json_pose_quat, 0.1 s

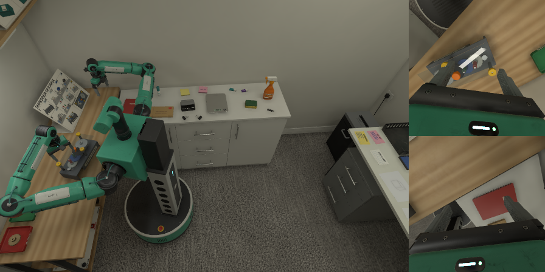R 457 -463 214, 1 0 -100, -8 -100 0, 110. L 404 122 231, 0 0 -100, 57 82 0, 90. Base. Camera -552 720 1406, 13 -60 -79, -98 -20 0
{"right": {"position": [0.457, -0.463, 0.214], "rotation": [0.001, -0.999, 0.038, -0.003], "gripper": 0.110}, "left": {"position": [0.404, 0.122, 0.231], "rotation": [0.002, 0.300, 0.954, 0.000], "gripper": 0.090}, "base": [0.000, 0.000, 0.000]}

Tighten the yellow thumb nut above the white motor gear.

{"done": true}
